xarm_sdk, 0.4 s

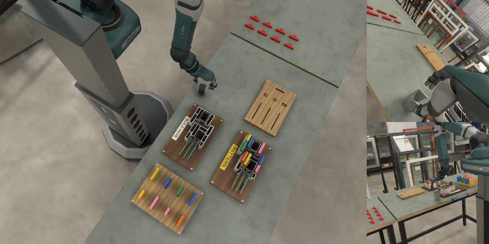R 167 -387 949, -1 0 -100, 24 -97 0, 54, tips 15 12 125, 21 80 126, 4 81 125. Base. Camera -357 -587 1960, 29 16 -94, 54 -84 2
arm.set_servo_cartesian([167.0, -387.5, 949.5, 179.9, 0.6, 14.1])
arm.set_gripper_position(474)
arm.move_thumb(15.2, 12.0, 124.7)
arm.move_index(21.2, 80.4, 125.8)
arm.move_middle(4.3, 80.8, 125.3)
base.move(0.0, 0.0, 0.0)

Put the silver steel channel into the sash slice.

arm.set_servo_cartesian([165.9, -386.2, 922.0, 180.2, 1.1, 14.9])
arm.set_gripper_position(449)
arm.move_thumb(15.2, 14.0, 123.9)
arm.move_index(21.2, 79.2, 125.8)
arm.move_middle(4.2, 80.1, 125.2)
base.move(-0.1, 0.0, 0.0)
